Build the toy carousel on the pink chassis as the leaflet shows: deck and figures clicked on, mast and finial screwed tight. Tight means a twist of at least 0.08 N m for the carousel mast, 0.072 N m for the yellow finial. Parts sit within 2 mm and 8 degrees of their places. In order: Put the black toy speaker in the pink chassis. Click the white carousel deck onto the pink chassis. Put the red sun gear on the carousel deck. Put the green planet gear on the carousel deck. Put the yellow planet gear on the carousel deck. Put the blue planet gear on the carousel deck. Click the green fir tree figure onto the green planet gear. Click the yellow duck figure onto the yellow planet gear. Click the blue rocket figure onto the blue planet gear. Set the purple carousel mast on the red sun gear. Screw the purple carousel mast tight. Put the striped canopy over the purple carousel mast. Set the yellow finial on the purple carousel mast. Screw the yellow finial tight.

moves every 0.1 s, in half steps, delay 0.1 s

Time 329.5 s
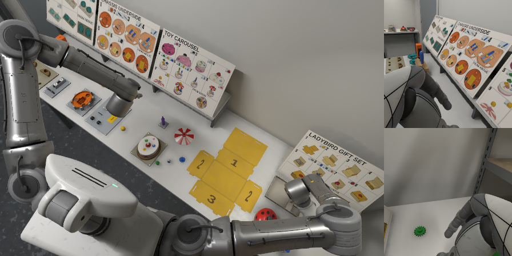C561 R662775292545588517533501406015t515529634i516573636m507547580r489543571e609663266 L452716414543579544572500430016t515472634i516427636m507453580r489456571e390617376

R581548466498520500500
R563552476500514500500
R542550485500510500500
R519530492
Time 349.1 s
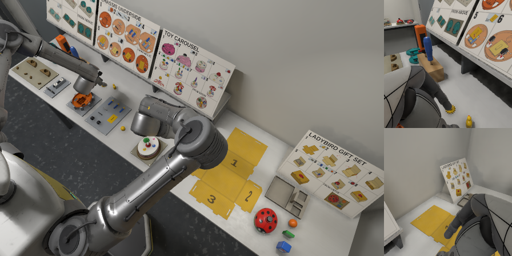C561 R510718369517587546595497470012t515531634i516571636m507547580r489544571e519622302 L387767468536586536572499430014t515471634i517428636m507453580r489456571e340656419

L444568558498490504500
L444566558498488504500
L458564545498490504500
L478556530
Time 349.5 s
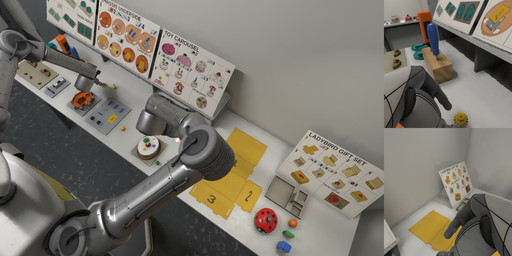C561 R512715368517587546595497470012t515531634i516571636m507547580r489544571e519621300 L377780479531588536576499436014t515471634i517428636m507453580r489456571e341665420

L497536512
L502514502
L504500497
hold
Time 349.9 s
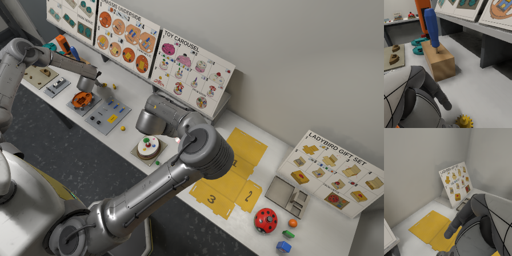C561 R512716368517587546595497470012t515531634i516571636m507547580r489544571e519621300 L374789484530588536578500437014t515471634i517428636m507453580r489456571e343673420

hold
hold
hold
L502496496
L504494497
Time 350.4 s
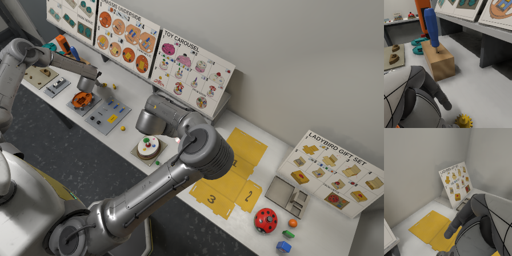C561 R512716369517587546595497470012t515531634i516571636m507547580r489544571e519621300 L374789484530588536578500437014t515471634i517428636m507453580r489456571e343673420

hold
hold
hold
L501508504
L504520513
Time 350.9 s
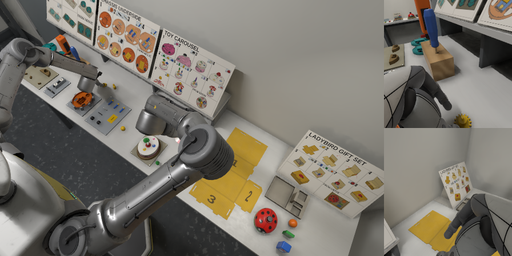C561 R512716369517587546595497470012t515531634i516571636m507547580r489544571e519621300 L374789484530588536578500437014t515471634i517428636m507453580r489456571e344673420

L508526515
L512526516
L510524513
L509518511
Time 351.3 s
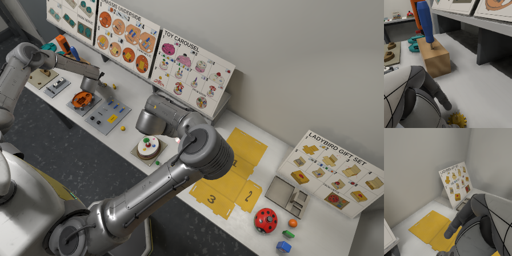C561 R512716369517587546595497470012t515531634i516571636m507547580r489544571e519621300 L376795488530588536578500437014t515471634i517428636m507453580r489456571e348680420

L505508505
hold
hold
hold
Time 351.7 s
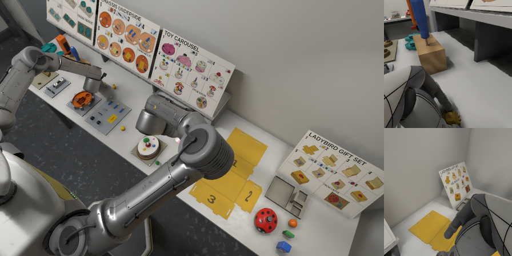C561 R512716368517587546595497470012t515531634i516571636m507547580r489544571e519621300 L377797489530588536578500437014t515471634i517428636m507453580r489456571e349682420

Lt501496500i500504500
Lt501495500i500506500
Lt501495500i500506500
Lt501495500i501506500
Lt501495500i501506500
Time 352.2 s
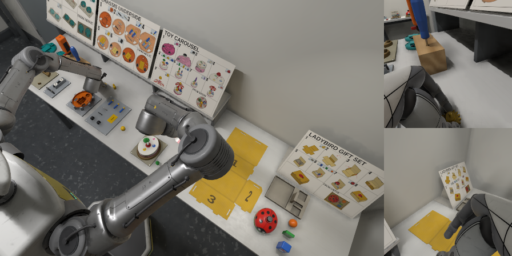C561 R512716369517587546595497470012t515531634i516571636m507547580r489544571e519621300 L377797489530588536578500437007t516466634i517433636m507453580r489456571e349682420

Lt501495500i500501499
Lt500497499i500505498
Lt501493498i501510497m500500498r500500498
Lt501492497i502512497m500500496r500500497
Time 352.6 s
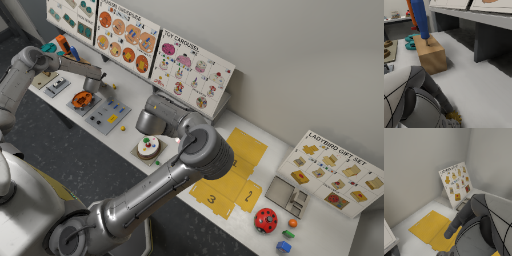C561 R512716368517587546595497470012t515531634i516571636m507547580r489544571e519621300 L377797489530588536578500437005t516465635i517435636m507453580r489456571e349682420

Lt501491497r500500497
Lt501491497m500500497r500500497
Lt501490497i501509497m500500497r500500497
L500494498t501490497m500500497r500500497
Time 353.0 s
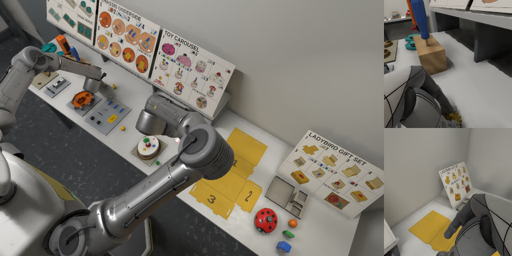C561 R512716368517587546595497470012t515531634i516571636m507547580r489544571e519621300 L377797489530588536578500437005t516466635i518437636m507453576r489456568e349682420

L498486498t501490497m500500497r500500497
L498474498
L500464496t501490497i501508497m500500497r500499497e502474502
L500468496
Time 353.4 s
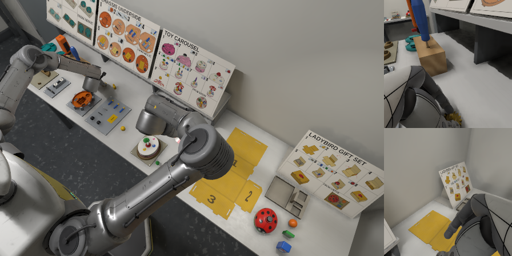C561 R512716369517587546595497470012t515531634i516571636m507547580r489544571e519621300 L377794489530588536578500437005t516466634i517437636m507452572r489456564e348678420

L500480498t501490498m500500497
Lt501491498m500499497r500499499
hold
R500498498
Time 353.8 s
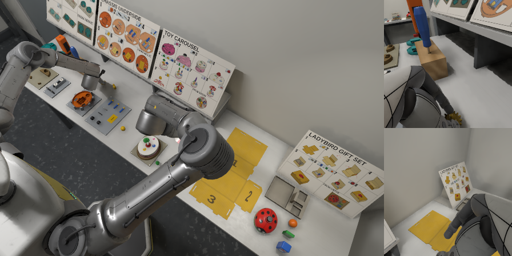C561 R512716368517587546595497470012t515531634i516571636m507547580r489544571e519621301 L377790489530588536578500437004t516465634i517437635m507452569r489455561e347676420

L513486479t501491498r499499499
L533466448500506500500
L550450426500510500500
L553446418500510500500
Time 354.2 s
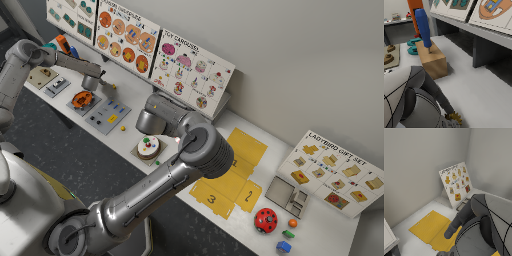C561 R512716369517587546595497470012t515531634i516571636m507547580r489544571e519621301 L381786483531588536576500435004t516465635i517437635m507451568r489454560e347669421

L555454416500510500500
L557464414500510500500
L557476412500510502500e538480499
L559486411498510502500
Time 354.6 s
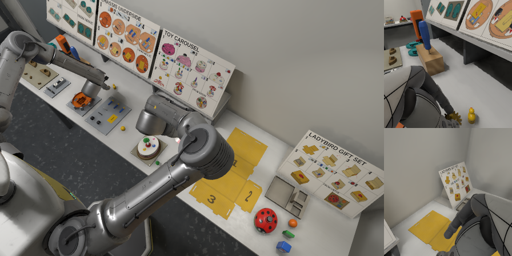C561 R512716368517587546595497470012t515531634i516571636m507547580r489544571e519621301 L393778466533588534571500430004t516465635i517437635m507451568r488454560e350662420

L562494407498510500500
L562496407500510500500
L560498407500510500500t500491497
L560498407500510500500e563512494
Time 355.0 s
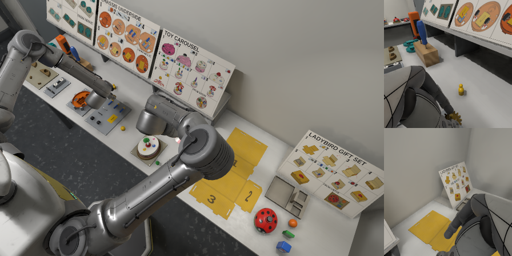C561 R512716369517587546595497470012t515531634i516571636m507547580r489544571e519621300 L405776447535588531566500425004t516465635i517437635m507451568r488454560e360663420

L560498409500510500500e570514491
L562498409500510500500
L562498409498510500500
L560500409498510500500
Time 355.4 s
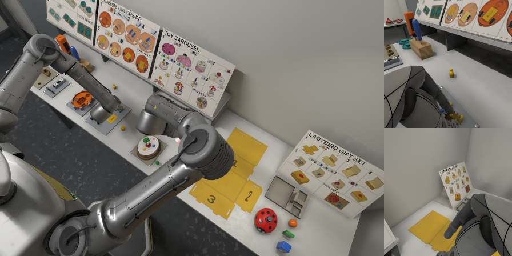C561 R512716368517587546595497470012t515531634i516571636m507547580r489544571e519621300 L418776428537588528561500420004t516465634i517437635m507451568r488454560e374666418

L558500408500510500500t500491498
L558498408500510500500t500491498
L560498409500510500500t500491498
L560498409500510500500t500491497e577522465
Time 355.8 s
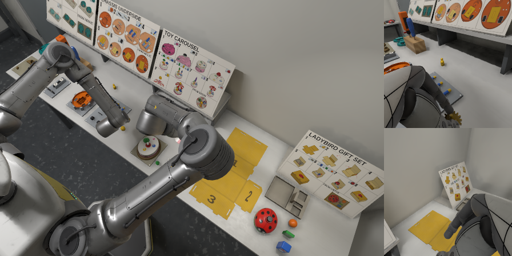C561 R512716368517587546595497470012t515531634i516571636m507547580r489544571e519621300 L431776409539589525555500416004t516465634i517437635m507451568r488454560e388671413

L560496409500510500500t500491497e575518463
L559492411498510500500t500491497e569516460
L559490411498510500500t500491498
L557488410500510500500t500491498
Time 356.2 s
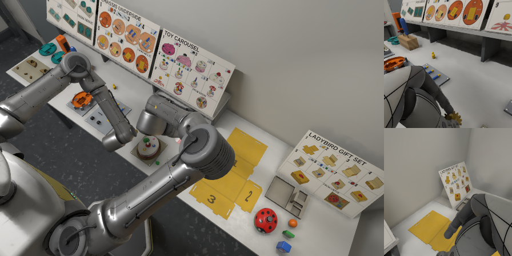C561 R513716368517587546595497470012t515531634i516571636m507547580r489544571e519621301 L442776393540589523550500413004t516465634i517437635m507451568r488454560e400674407

L553492418500510498500t500491498
L541504432500508498500t500491497
L525520459500506500500t500491497
L510536481t500491498
